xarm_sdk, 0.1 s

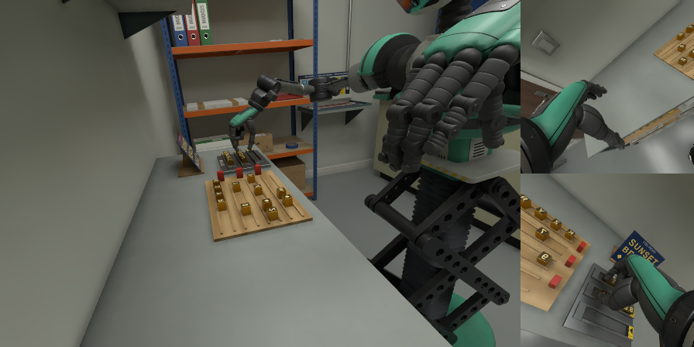R 536 -272 81, 2 0 -100, 100 5 2, 15, tips 16 25 124, 15 69 126, 6 43 71, -10 41 62, -22 40 56. L 401 360 235, 0 0 -100, -100 0 0, 96, tips 15 12 123, 21 -106 124, 4 -106 125, -12 -107 122, -28 -104 102. Camera 623 563 317, -15 -91 -37, -98 19 -8
right.set_servo_cartesian([536.0, -272.0, 81.3, 178.7, 0.1, 92.8])
right.set_gripper_position(136)
right.move_thumb(15.6, 25.5, 124.4)
right.move_index(15.5, 68.8, 126.0)
right.move_middle(6.3, 42.8, 71.4)
right.move_ring(-10.1, 40.6, 62.4)
right.move_little(-21.5, 39.7, 55.9)
left.set_servo_cartesian([401.4, 359.5, 234.7, 179.8, -0.1, -89.9])
left.set_gripper_position(850)
left.move_thumb(15.1, 12.0, 123.1)
left.move_index(21.1, -105.7, 124.2)
left.move_middle(4.0, -106.2, 125.3)
left.move_ring(-12.5, -106.9, 121.5)
left.move_little(-28.1, -104.4, 102.2)

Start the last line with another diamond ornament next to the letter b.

right.set_servo_cartesian([534.6, -218.8, 84.0, 179.2, 0.2, 92.8])
right.move_thumb(14.7, 25.6, 124.4)
right.move_index(15.4, 68.7, 125.9)
right.move_middle(6.3, 42.8, 73.1)
right.move_ring(-10.1, 40.3, 63.7)
right.move_little(-21.5, 39.7, 57.9)
left.set_servo_cartesian([401.7, 359.8, 234.4, 179.7, -0.2, -90.0])
